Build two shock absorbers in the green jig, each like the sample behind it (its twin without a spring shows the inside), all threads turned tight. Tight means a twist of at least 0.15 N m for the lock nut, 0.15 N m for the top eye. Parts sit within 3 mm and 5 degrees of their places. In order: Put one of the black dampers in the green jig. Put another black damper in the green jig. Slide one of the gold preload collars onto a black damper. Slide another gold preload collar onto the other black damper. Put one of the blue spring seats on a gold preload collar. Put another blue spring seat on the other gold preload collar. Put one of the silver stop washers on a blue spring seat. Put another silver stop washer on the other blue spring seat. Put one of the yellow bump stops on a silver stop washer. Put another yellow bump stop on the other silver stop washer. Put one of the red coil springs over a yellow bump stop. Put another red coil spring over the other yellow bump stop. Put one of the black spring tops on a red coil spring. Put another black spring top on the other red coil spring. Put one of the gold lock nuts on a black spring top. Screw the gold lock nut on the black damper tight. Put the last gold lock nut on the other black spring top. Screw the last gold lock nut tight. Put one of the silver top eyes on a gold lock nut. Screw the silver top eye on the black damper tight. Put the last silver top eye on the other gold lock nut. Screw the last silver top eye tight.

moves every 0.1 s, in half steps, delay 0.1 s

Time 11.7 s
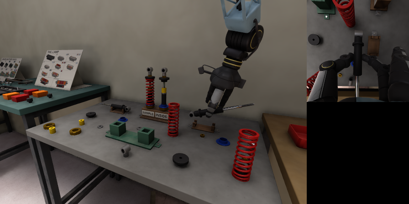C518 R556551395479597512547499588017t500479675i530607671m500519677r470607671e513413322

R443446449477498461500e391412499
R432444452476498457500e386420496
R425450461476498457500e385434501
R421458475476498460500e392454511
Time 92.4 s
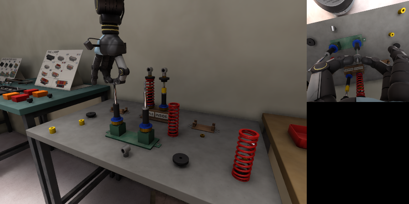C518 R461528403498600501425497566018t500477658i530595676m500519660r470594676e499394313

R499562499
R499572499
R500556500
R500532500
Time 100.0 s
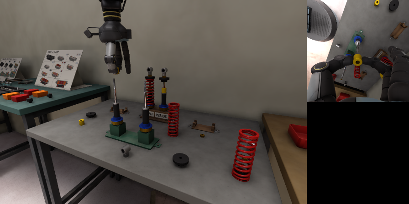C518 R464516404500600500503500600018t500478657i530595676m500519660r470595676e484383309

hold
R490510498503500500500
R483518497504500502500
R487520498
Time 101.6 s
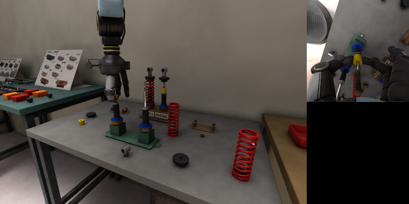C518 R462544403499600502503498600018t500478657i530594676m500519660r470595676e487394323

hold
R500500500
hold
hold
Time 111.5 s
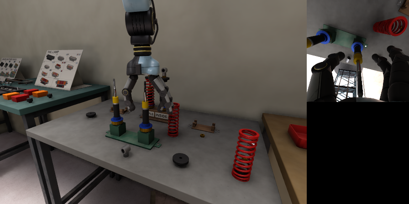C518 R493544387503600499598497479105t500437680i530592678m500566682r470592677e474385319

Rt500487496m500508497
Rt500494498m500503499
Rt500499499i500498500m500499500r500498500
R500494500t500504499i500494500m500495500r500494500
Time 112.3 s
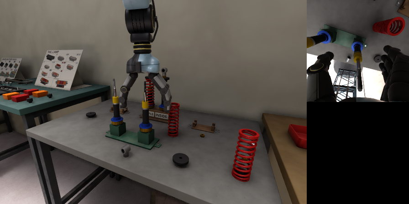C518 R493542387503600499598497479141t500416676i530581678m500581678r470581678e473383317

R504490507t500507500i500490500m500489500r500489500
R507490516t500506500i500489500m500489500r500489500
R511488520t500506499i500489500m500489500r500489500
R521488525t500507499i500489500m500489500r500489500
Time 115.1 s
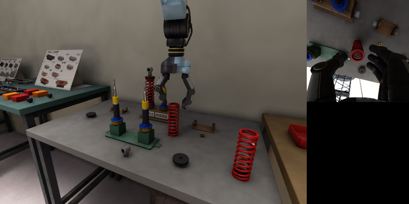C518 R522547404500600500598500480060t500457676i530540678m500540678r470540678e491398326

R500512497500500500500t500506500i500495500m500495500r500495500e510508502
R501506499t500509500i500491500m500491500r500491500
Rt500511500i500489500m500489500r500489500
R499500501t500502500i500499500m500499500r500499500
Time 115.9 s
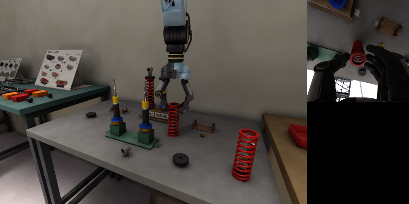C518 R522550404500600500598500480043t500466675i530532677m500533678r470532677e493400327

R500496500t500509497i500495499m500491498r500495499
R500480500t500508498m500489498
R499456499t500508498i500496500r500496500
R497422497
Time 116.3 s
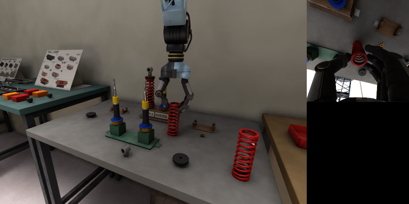C518 R522549404500600500598500480041t500470675i530527677m500534678r470527677e492399326

R493396496t500508498m500488497
R487382493i500499500m500487497r500498500
R482378490t500509498e466448447
R478378488e465450445
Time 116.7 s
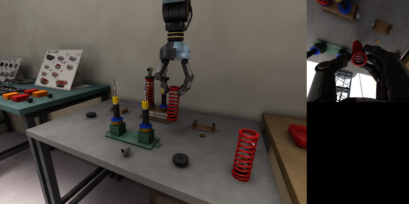C518 R520529403500600501598500480041t500470675i530525677m500534679r470524677e486389318

R475380485e459452448
R465382481e453452448
R457386478i500498500m500486497e450454445
R446396469
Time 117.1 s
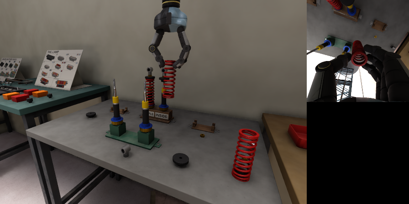C518 R514503400500600501598500480040t500470675i530524677m500534679r470523677e477378305

R434410463497500500500
R426436460
R426462460
R446488472
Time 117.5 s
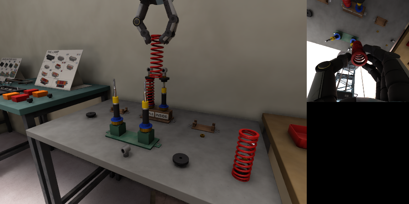C518 R501485392501600500598499480040t500470675i530523677m500534679r470523677e464369293

R469504482
R489510494
hold
hold
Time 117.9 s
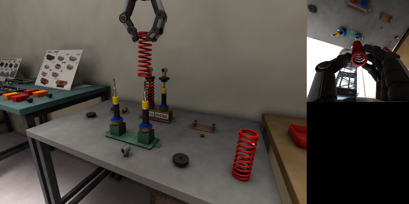C518 R493484388500600500598500480040t500470675i530523677m500534679r470523677e459367288

hold
R496516501499500496500
R493538504496500493500
R491566505497500494500
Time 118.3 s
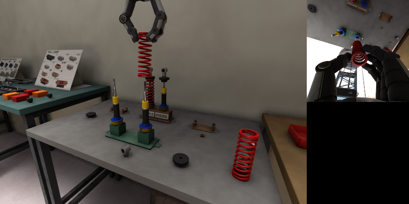C518 R492485388501600499598499480040t500470675i530523677m500534679r470523677e460367289

R497586503
R499596499
R500598500e530524543
R499598499e531526545
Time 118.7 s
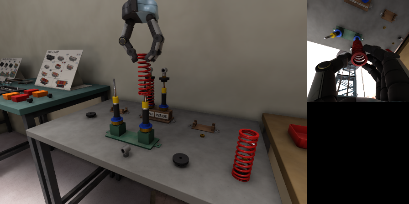C518 R491503389504600498598496480040t500470675i530523677m500534679r470523677e463370297

R500592497e529528545
R499572499e520524536
R500548500
R499522499
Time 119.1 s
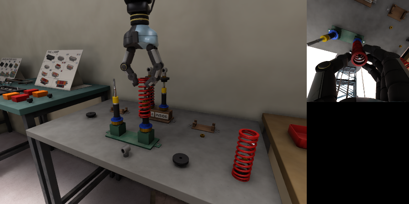C518 R491523389504600498598496480040t500470675i530523677m500534679r470523677e469376307

R499506499
Rm500485497r500499500
hold
hold
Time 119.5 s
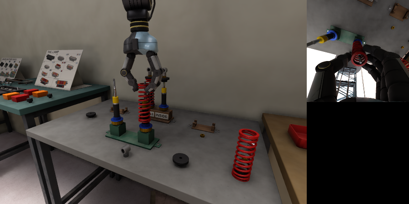C518 R491526388504600498598496480040t500470675i530523677m500534679r470523677e470377308

R501498501
R503500503
R504502502
R504502502
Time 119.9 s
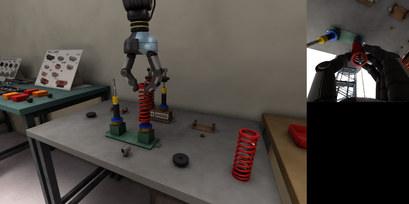C518 R492526389504600498598496480040t500470675i530523677m500534679r470522677e470377309

R504502502
hold
R501502501
R500502500
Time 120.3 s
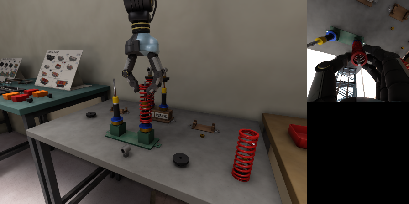C518 R492527389504600498598496480040t500470675i530523677m500534679r470522677e471378309

R500508500
R499512499
R499514499
R501512499
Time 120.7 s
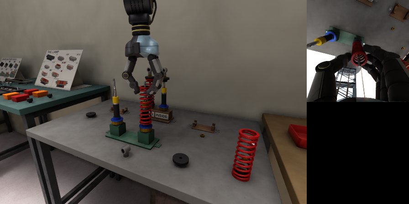C518 R492529389504600498598496480040t500470675i530523677m500534679r470522677e471379311

R501510499t500509499m500484496
hold
hold
R500498500
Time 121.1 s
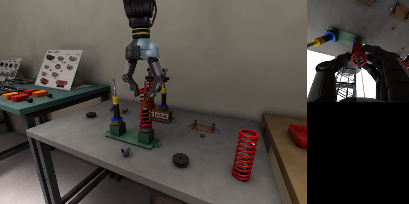C518 R492531389504600498598496480040t500470676i530523677m500534679r470522677e472380312

Rt500508498m500487497
Rt500507498i500501500m500488497r500501500
R500500500500498500500t500503499m500494499
R500500500499494499500t500501500i500499500m500499500r500499500
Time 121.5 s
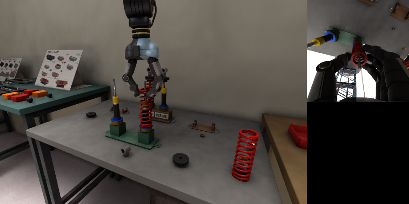C518 R492531389504600498598496480040t500470676i530523677m500534679r470522677e472380312

Rt500499500i500501500m500501500r500501500
R500498500500498500500
R501488499t500499500i500502500m500500499r500502500
R501470499500504500500t500499500i500502500m500501500r500502500
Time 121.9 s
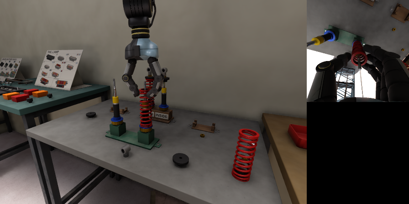C518 R492531389505600498598495482044t500468677i530523677m500536679r470523677e472380312

R501450499500506500500t500494500i500505500m500505500r500505500
R504432496t500490500i500511501m500507500r500511501
R519430488t500490499i500513501m500507499r500513501
R536442477t500494499i500511501m500504499r500511501
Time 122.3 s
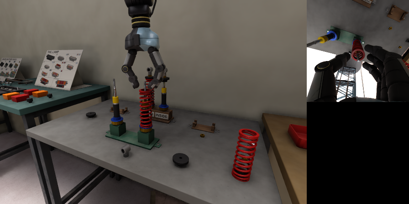C518 R493521389504600498598495480052t500464677i530528677m500539679r470528677e469376306

R560466462501500501500m500501499e514486459
R585488447m500498500e528492463
R599506436500500503500t500499500i500502500m500499500r500502500
R601520435500500503500m500498500r500502500
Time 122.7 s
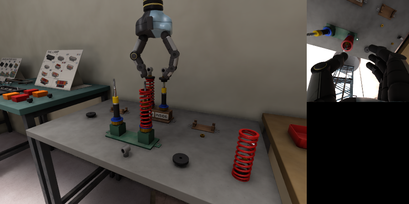C518 R505513381504600499598496480061t500458676i530539678m500542678r470539678e470372297

R599528436
R599532436501500501500i500501500
R598536435
R598540435501500501500e558520486
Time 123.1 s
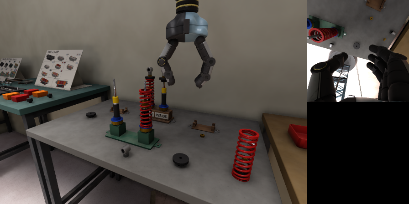C518 R527518367502600499598498480060t500458676i530540678m500541678r470540678e479374293

R596542436e563524485
R598544437500500500500e564528486
R592548443500500500500
R585550444501500501500
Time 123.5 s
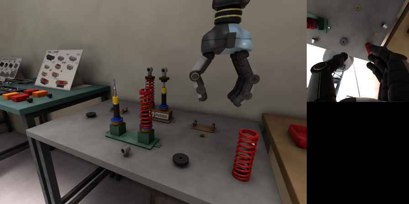C518 R548527354500600500598500480060t500458676i530540678m500541678r470540678e493379290

R568548455
R545540471
R520528486
hold
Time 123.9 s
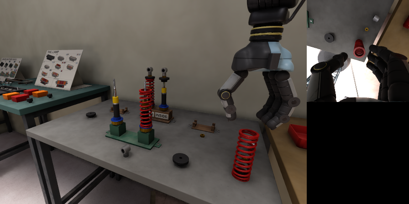C518 R563537344499600501598501480060t500458676i530540678m500541678r470540678e505386288

hold
hold
hold
R499514499
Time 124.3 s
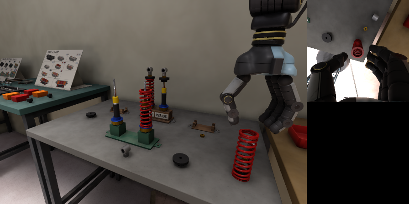C518 R564539343500600501598500480060t500458676i530540678m500541678r470540678e505386289

R500528497
R500542497
R499544499
R499538499
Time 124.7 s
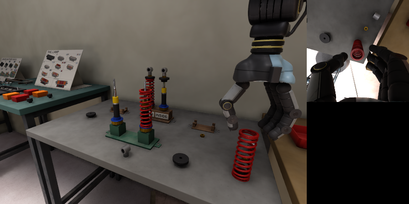C518 R564544343500600500598500480060t500458676i530540678m500541678r470540678e508389290

R500524500499500499500t500502500i500498500m500498500r500498500
R500512500t500505500i500495500m500495500r500495500
R497506500t500509500i500492500m500491500r500492500
R499502499t500511500i500489500m500489500r500490500
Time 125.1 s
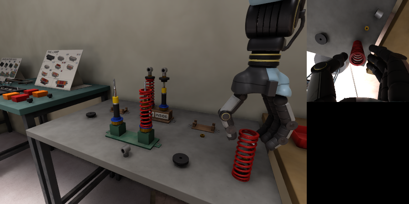C518 R564550343500600500598500480057t500459676i530539678m500539678r470539678e510392293

Rt500501500i500499500m500499500r500499500
Rt500505499i500498500m500498500r500498500
Rt500508498i500497499m500496499r500497499
Rt500512497i500494499m500494499r500494499
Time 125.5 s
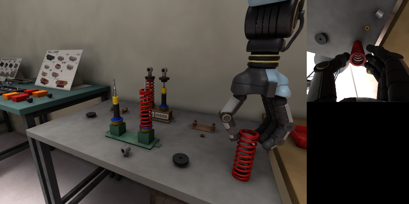C518 R564550343500600500598500480045t500465676i530533678m500533678r470533678e510392293

Rm500494498
R500498500t500510497i500495499m500491498r500495499
R497484500t500509498m500489498
R490468501m500488497e486484483
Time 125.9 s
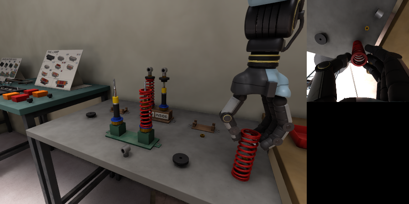C518 R564550343500600500598500480041t500470675i530527677m500534678r470527677e510392293

R467450503i500498500m500487497r500498500e467468479
R445438508m500486497
R423430515r500498500
R410428519
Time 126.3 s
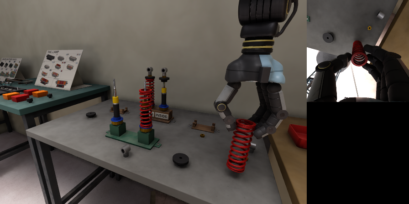C518 R557541344501600500598499480040t500471675i530524677m500534679r470524677e503385290

R407430522
R407430527
R407432530
R409432534
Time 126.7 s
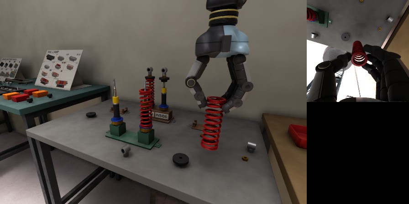C518 R537526348501600500598499480040t500470675i530524677m500534679r470523676e485374287

R410434539
R411434543
R411436546e450480482
R412436547
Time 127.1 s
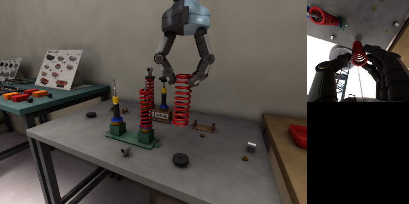C518 R518512356501600500598499480040t500470675i530524677m500534679r470523676e469368283

R415438550500502503500
R414440554
R415442559
R416444563
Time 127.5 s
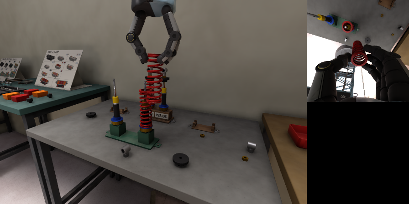C518 R499499367500600500598500479040t500470675i530524677m500534679r470523676e459364280

R419448569500500500500
R419452571
R420458576
R423466579
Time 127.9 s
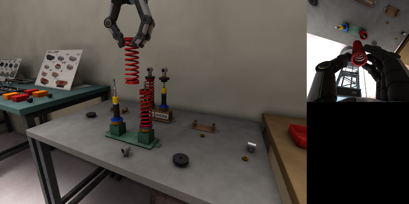C518 R480487381501600500598499479040t500470675i530524677m500534679r470523676e455364283

R429478582
R437490579e516520554
R456504558
R476512536
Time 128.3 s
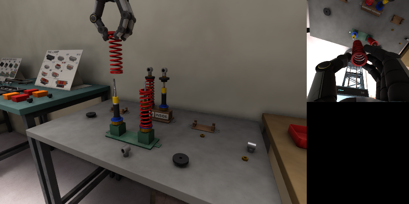C518 R465482399501600499598499479040t500470675i530524677m500534679r470523676e456368293

R490508515
hold
hold
hold
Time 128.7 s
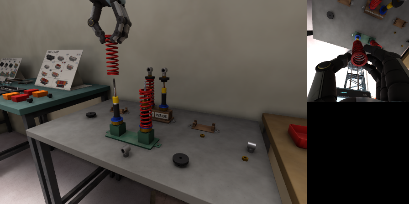C518 R461484404500600499598500479040t500470675i530524677m500534679r470523676e457369298

R499518501500500497500
R497540503497500494500
R497566503496500496500
R499586501497500497500
